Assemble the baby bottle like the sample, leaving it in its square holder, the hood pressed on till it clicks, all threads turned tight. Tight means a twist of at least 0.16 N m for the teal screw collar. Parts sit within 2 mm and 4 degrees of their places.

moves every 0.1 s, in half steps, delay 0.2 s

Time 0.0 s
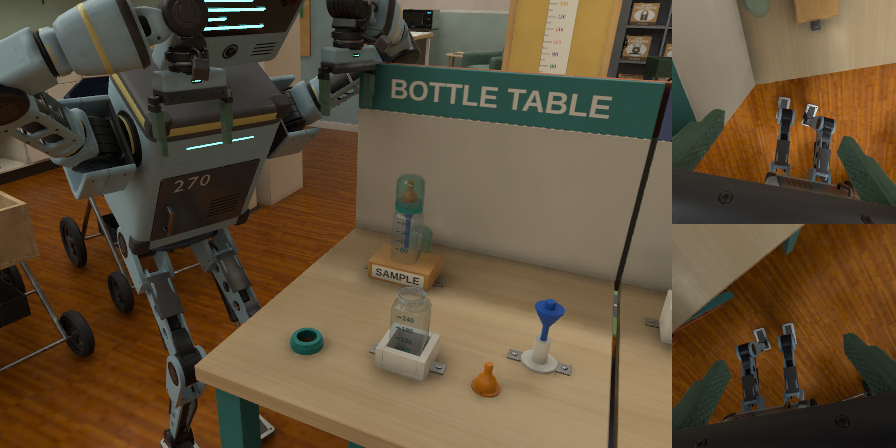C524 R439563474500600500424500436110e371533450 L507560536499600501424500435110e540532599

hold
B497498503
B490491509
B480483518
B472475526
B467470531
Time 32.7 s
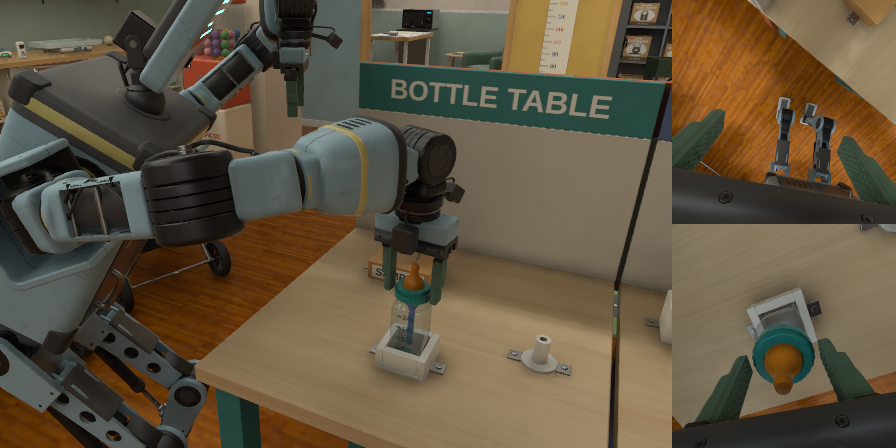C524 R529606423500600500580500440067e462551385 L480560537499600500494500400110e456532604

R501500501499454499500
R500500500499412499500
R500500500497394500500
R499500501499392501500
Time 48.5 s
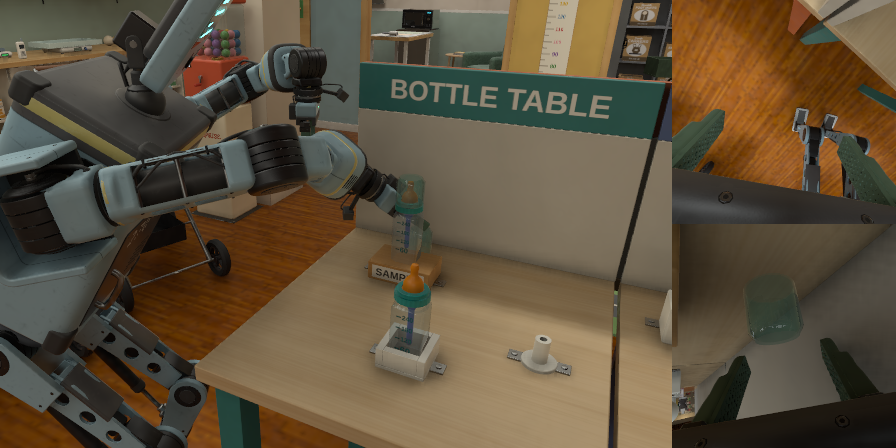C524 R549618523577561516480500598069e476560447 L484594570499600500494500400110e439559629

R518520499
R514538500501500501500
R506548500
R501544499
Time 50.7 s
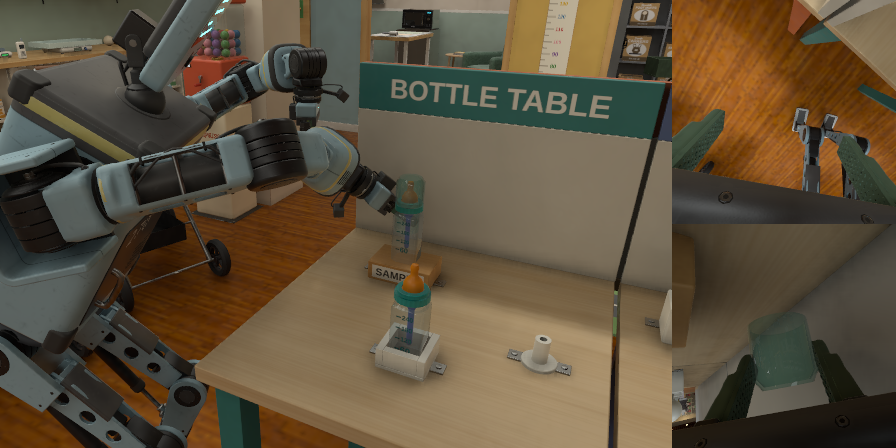C524 R539613522577561517479500598054e475554443 L484594570499600500494500400110e439558629

R427446443e484438438
R438444429e481444426
R451448419e477450416
R461450412500502503500e475462409
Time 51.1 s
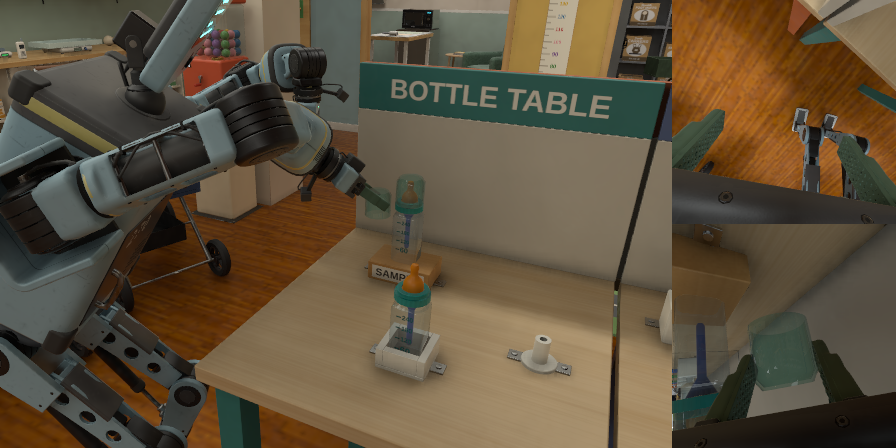C524 R524600511577561517479500598054e472540430 L484594570499600500494500400110e439559629

R472454406e481492395
R484458401
R495462398500500500500e471512388
R501464398e466522388
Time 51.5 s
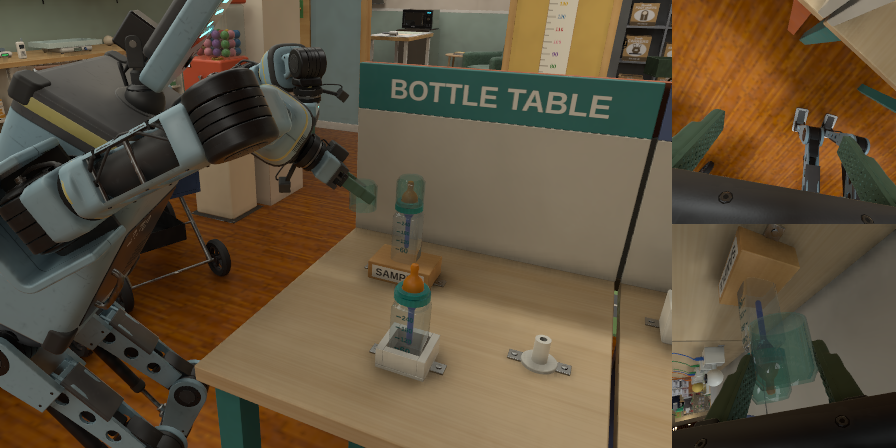C524 R517588488577561516479500598054e466536408 L484594570499600500494500400110e439559629

R505470397
R512472395
R518472398e453536406
R522476397
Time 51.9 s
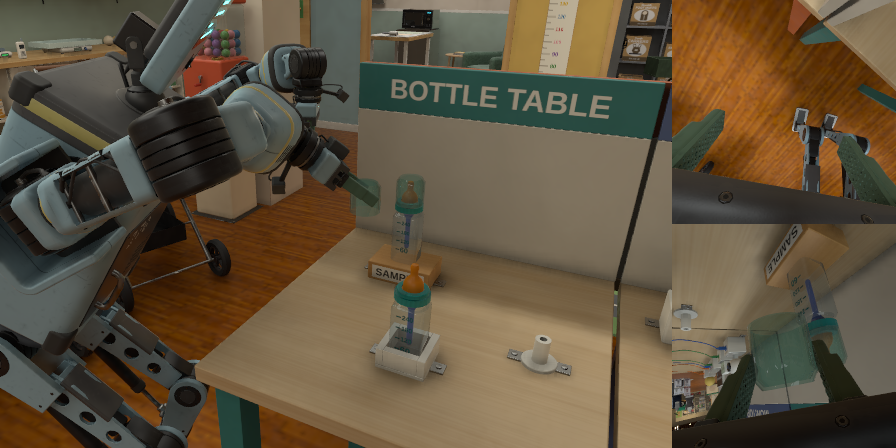C524 R518582468577562516479500598054e457541385 L484594570499600500494500400110e439559629

R529482396500500500500
R532484398501500499500
R536490400e447526446
R539498400e451522456
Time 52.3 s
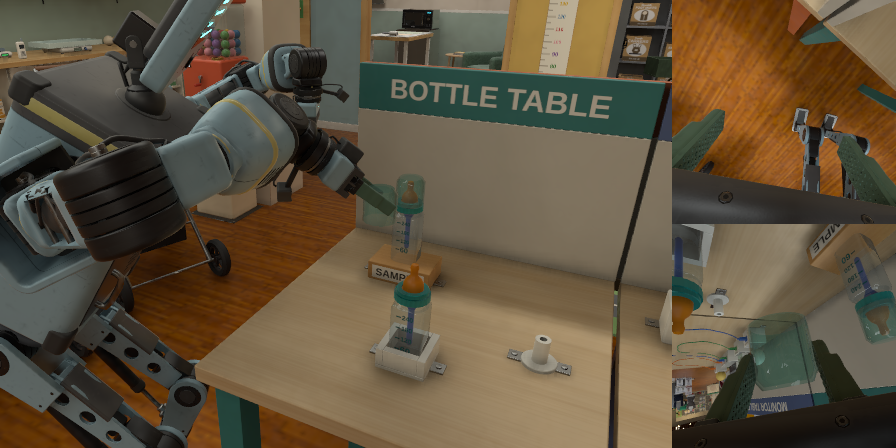C524 R523578445577562516479500598054e445549368 L484594570499600500494500400110e439559629

R540510410
R535526427
R520548458
R506560486
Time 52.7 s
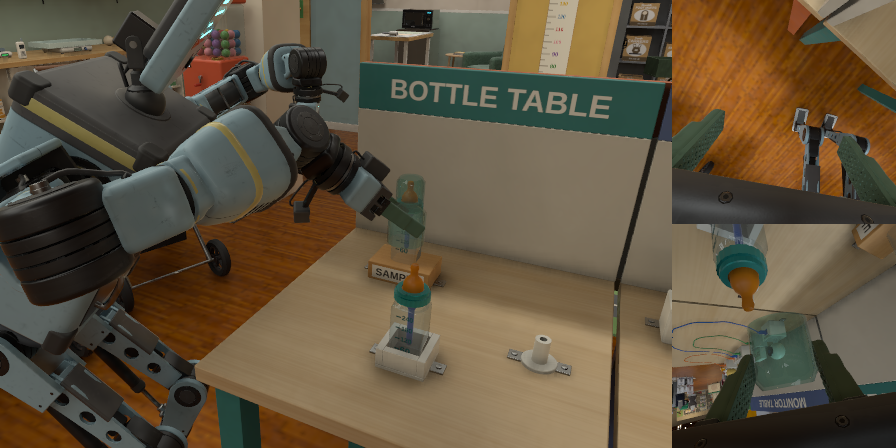C524 R531581425577562516479500598054e437555360 L484594570499600500494500400110e439559629

R500556500
R500544503
R499524501
hold
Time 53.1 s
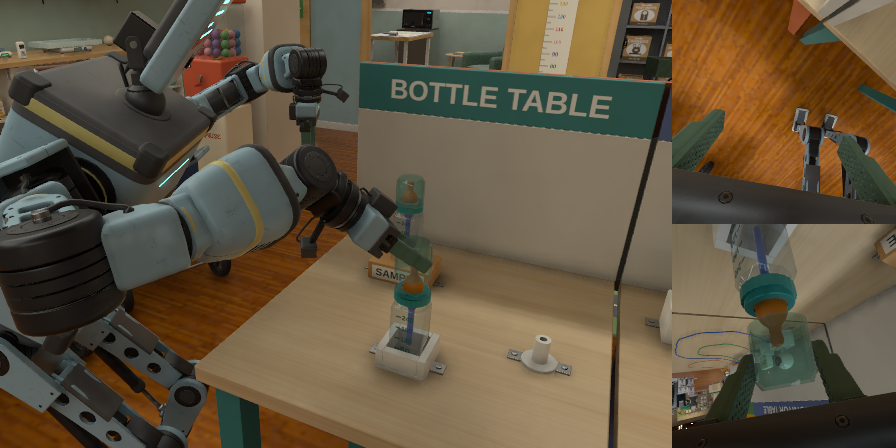C524 R532592424577562516480500598054e437560359 L484594570499600500494500400110e439559629

R500500500
hold
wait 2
R501506496
R504512493e497502497
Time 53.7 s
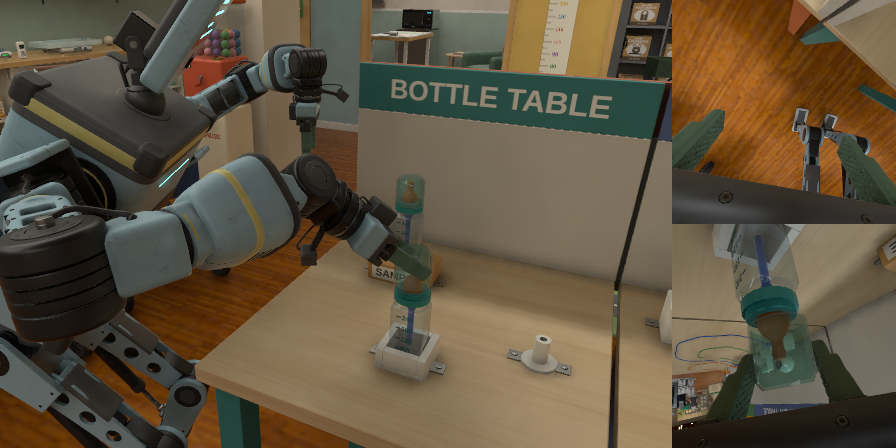C524 R532593424577562516480500598054e437561359 L484594570499600500494500400110e439559629

R503516494e497502497
R501516499e499500499
hold
hold
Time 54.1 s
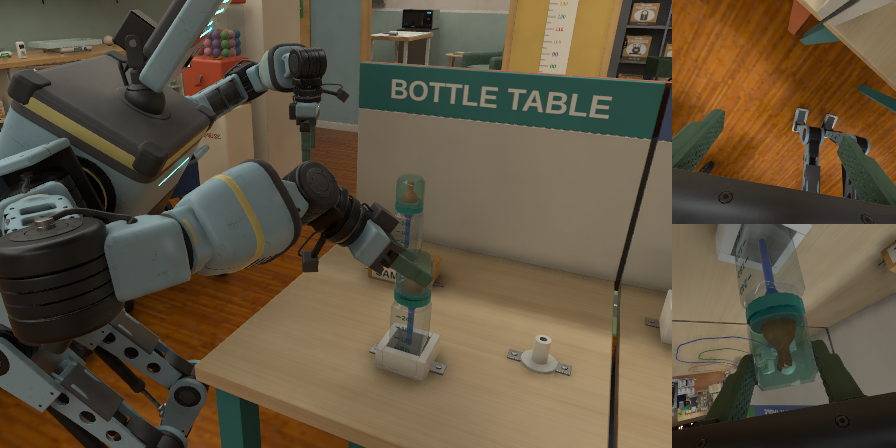C524 R532597423577562516480500598054e436561359 L484594570499600500494500400110e439559629

hold
hold
R500502500500500500515
hold
hold
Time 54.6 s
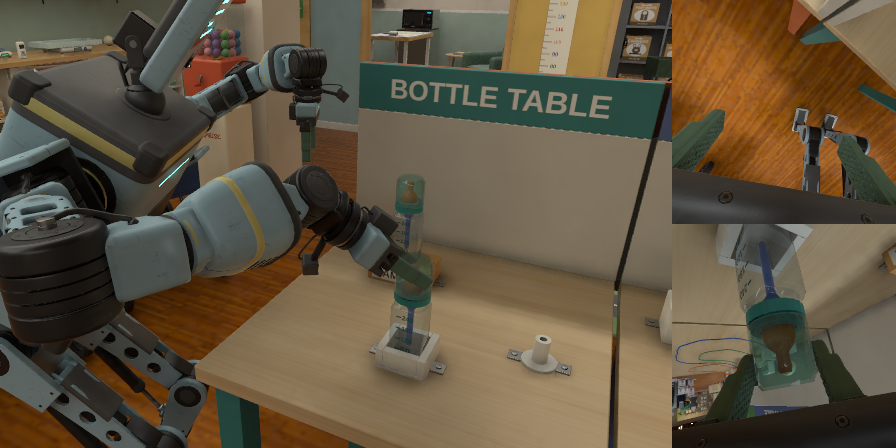C524 R532597423577562516480500598068e436561359 L484594570499600500494500400110e439559629

hold
R499500499500500506500
R499500499497500514500
R500500500493500524500
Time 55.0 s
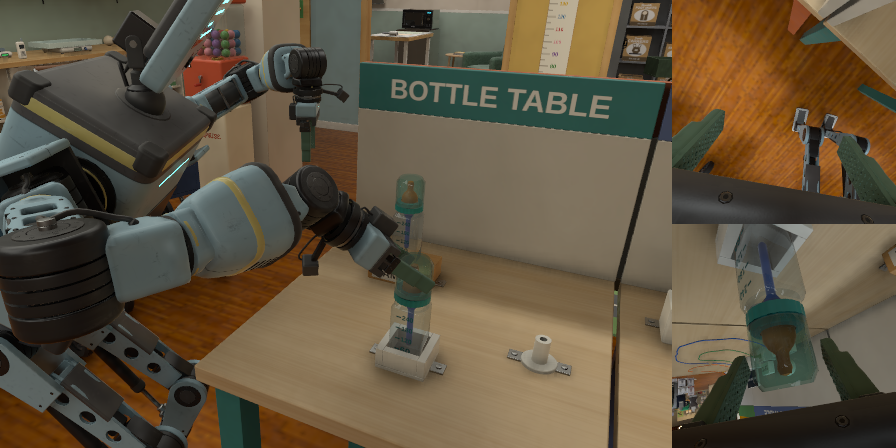C524 R532597423576563516480500598069e437561359 L484594570499600500494500400110e439559629

R499502499493500532500
R499500499493500535500
R497502500491500537500
R497502500491502537500
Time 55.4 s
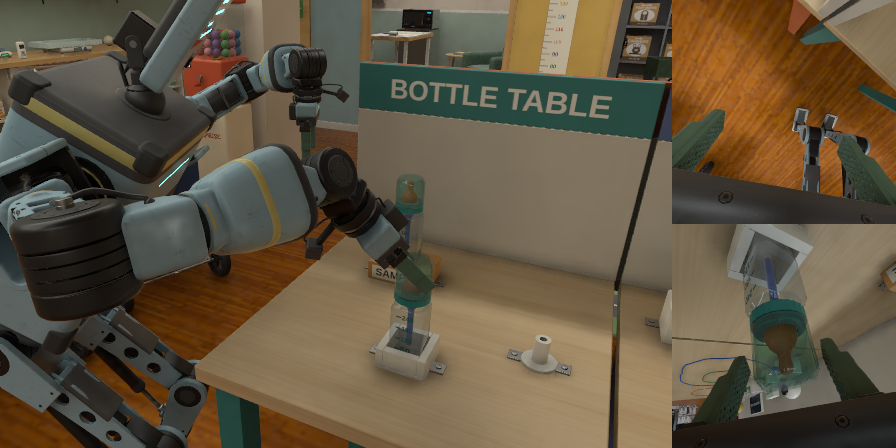C524 R531597423557581512479500598069e442556363 L484594570499600500494500400110e439559629

R497500500490502535500
R497502500490500535500
R497502500491500537500
R496504499491500537500e538484547
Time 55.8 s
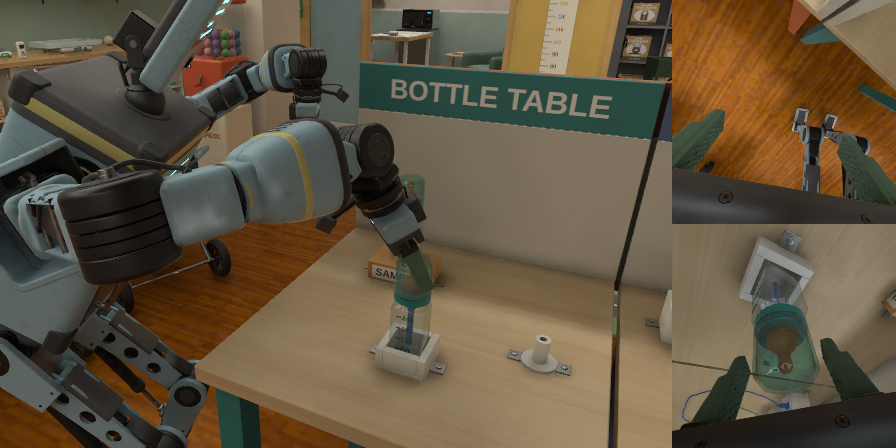C524 R530598423532594507479500598069e450552372 L484594570499600500494500400110e439559629

R496504499493500535500
R497502500493500532500
R497502500491500528500
R497502500494500520500
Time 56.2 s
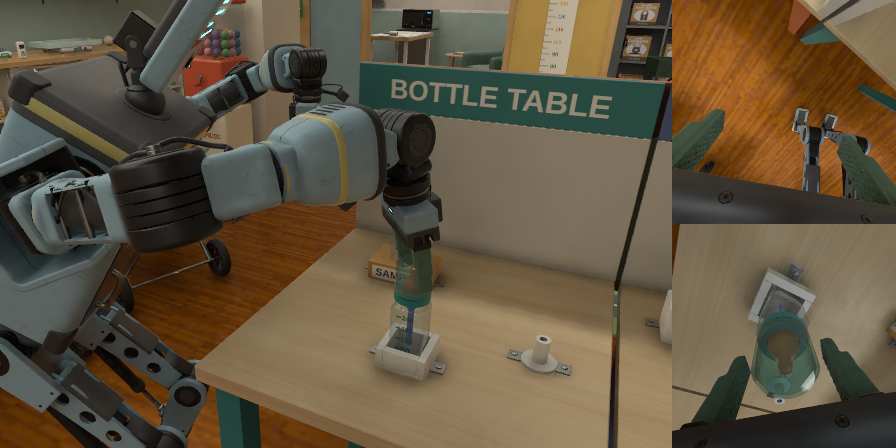C524 R530598423509600503479499598069e459550382 L484594570499600500494500400110e439559629

hold
hold
hold
R501500499500502500493
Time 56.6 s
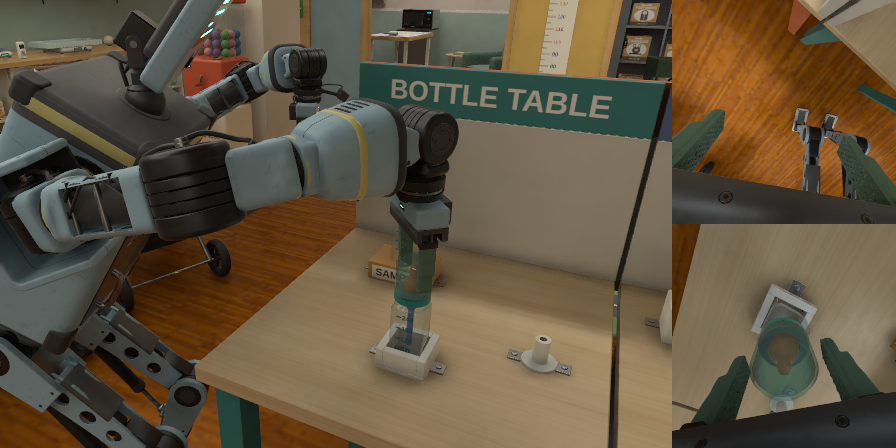C524 R529599423500600501479499598069e462549386 L484594570499600500494500400110e439559629

R501502499499502501477
hold
hold
hold
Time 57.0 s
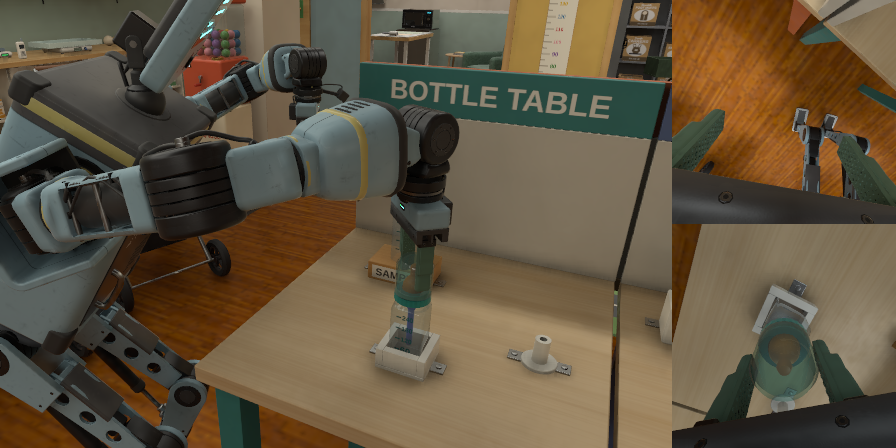C524 R529599423500600500480500598055e462549386 L484594570499600500494500400110e439559629

hold
R500508500
R500514500
R501522499
R501528499
R501536499
